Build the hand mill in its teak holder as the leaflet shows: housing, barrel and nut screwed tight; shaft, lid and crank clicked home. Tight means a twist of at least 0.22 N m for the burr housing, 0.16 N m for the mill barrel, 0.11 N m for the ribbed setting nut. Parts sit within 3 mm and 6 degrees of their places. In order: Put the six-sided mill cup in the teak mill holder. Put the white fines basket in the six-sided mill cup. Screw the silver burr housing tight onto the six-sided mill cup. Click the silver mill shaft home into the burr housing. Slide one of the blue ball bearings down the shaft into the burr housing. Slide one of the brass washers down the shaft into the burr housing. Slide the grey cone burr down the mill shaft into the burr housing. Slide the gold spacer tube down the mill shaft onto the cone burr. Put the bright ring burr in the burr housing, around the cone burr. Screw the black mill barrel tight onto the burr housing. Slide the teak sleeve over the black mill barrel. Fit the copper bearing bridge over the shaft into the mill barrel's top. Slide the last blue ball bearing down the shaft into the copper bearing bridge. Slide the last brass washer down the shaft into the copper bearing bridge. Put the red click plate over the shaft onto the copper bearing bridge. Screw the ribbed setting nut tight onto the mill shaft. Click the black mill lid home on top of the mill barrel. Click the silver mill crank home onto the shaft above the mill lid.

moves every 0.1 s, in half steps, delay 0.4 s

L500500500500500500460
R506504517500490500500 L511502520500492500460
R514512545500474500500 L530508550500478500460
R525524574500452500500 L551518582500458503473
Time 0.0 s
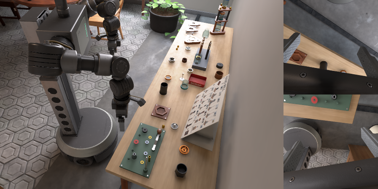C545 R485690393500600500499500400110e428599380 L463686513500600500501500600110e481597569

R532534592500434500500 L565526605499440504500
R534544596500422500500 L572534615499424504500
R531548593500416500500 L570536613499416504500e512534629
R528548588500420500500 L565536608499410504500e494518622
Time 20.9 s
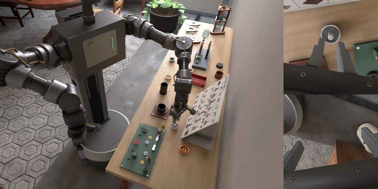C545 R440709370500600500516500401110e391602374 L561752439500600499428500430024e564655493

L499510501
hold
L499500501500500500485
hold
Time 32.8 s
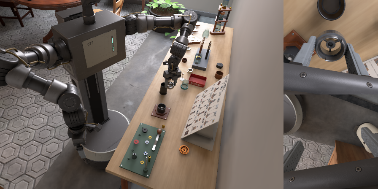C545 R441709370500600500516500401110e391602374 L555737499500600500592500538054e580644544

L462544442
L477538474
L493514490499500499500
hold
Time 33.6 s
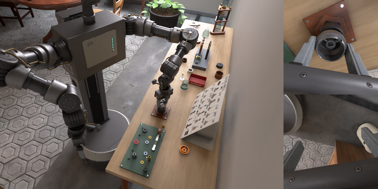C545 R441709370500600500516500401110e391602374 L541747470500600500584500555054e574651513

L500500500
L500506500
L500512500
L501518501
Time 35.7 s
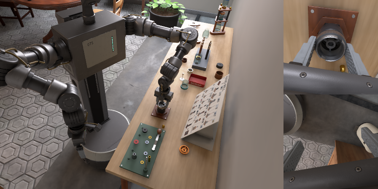C545 R440709370500600500516500401110e390602374 L542750470499600500576501435054e573649511

L503502497497630500500
L503502497497628500500e500498500
L501502496497630500500
L500502497497630500500
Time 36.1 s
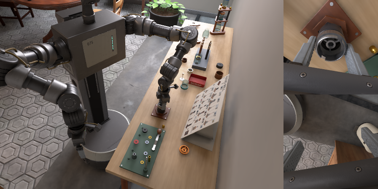C545 R440709370500600500516500401110e391602374 L542750470500600501499501400054e572645509

L500502497499628501500e503508506
L500502497499628501500
L500502497499628501500
L500502497499628501500
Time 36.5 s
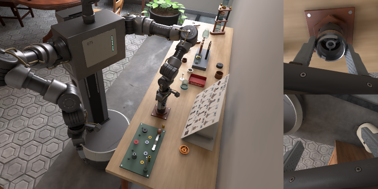C545 R440709370500600500517500401110e391601373 L542750470500600501422500437054e572644508

L499502499499630501500e504510507
L499502499499630501500
L499502499499628501500
L499502499499630501500e500500500
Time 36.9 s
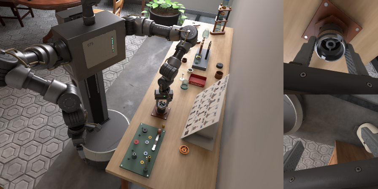C545 R440709370500600500517500401110e390602374 L542750470500600501402500518054e572644507

L499502499499628501500
L500502500501624501500
L500502500501604501500
L500502500500578500500
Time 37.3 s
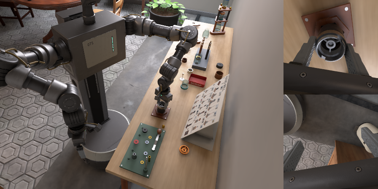C545 R440709370500600500516500401110e390602374 L542750470500600500452500587054e572645508

L500502500500544500500
hold
hold
hold
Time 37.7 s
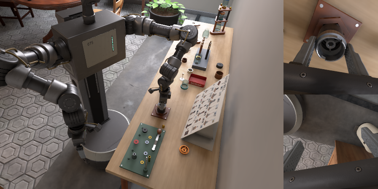C545 R440709370500600500516500401110e391602374 L542750470500600500526500596054e572643508

L500502500500500500511
hold
hold
hold
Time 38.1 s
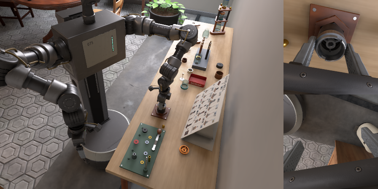C545 R440709370500600500516500401110e391602374 L542750470500600500539500592054e572643507

L500498500501486501500
L500498500501464501500
L500500500500432500500
L499500501500400500500
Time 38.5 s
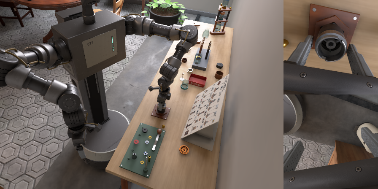C545 R440709370500600500516500401110e391602374 L542751470500600500539500592065e572643507

L499500499500378500500
L500500500500372500500
L501500499501370499500
L500500500500370500500e501514504
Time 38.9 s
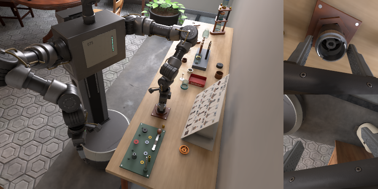C545 R440709370500600500516500401110e391602374 L541750470500600500498500600065e572645509

L500500500500370500500
L500500500500370500500
L500498500500372500500
L500500500500370500500e501512504
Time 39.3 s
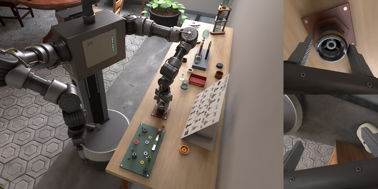C545 R440709370500600500516500401110e391602374 L542751469500600500422500563065e573649510

L500500500500372500500
L503500500500370500500
L501498501500370500500
L501500501501370501500
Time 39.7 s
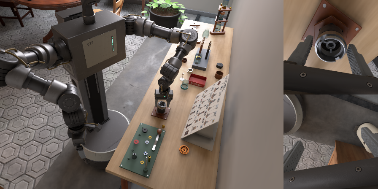C545 R440709370500600500516500401110e390602374 L542750469500600500402500480065e574652512

L499500501501370501500e499512501
L500500500501370499500
L500500500501370499500e500500500
L499500501500370500500e499492496
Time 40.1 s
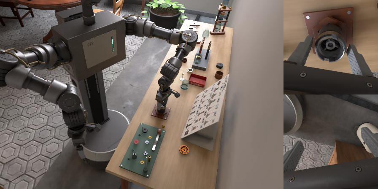C545 R440709370500600500517500401110e390602374 L542750469500600500453499412065e574655514

L500498503500370500500
L499500501500372500500
L499500501500370500500e500502500
L500500500500370500500e500492497
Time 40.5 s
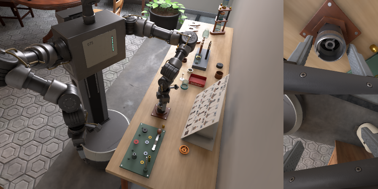C545 R440709370500600500516500401110e391602374 L542750470500600500539500408065e574655514

L500498500500370500500
L497500500501370501500e501508504
L499500501501384501500
L500500500500408500500
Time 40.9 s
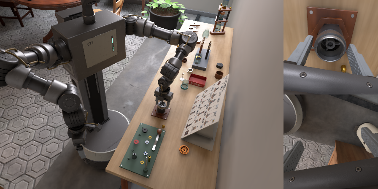C545 R441709370500600500516500401110e391602374 L542750470500600500596500471065e574655514

L500500500500438500482
L499500501500470500500
hold
hold
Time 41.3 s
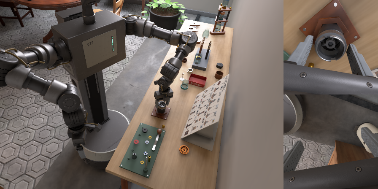C545 R440709370500600500516500401110e390602374 L542750470500600500588500547065e574657515

hold
hold
L500500500500514500490
L500500500500538500500e500492497
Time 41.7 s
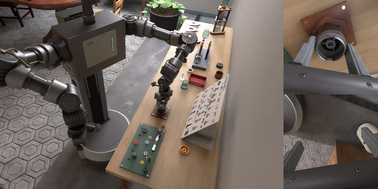C545 R440709370500600500516500401110e390602374 L541750470500600500581500558055e574658515

L500500500500570500500
L500500500500602500500
L501500499500622500500e500482494
L503500500500628500500
L503500500500630500500
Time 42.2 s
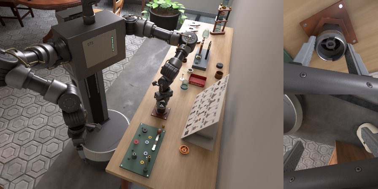C545 R440709370500600500516500401110e390602374 L541750470500600500593500537055e574657514

L501500499499630499500e499484493
L501500499497632500500
L501500499499632501500
L501500499500630500500e497480492
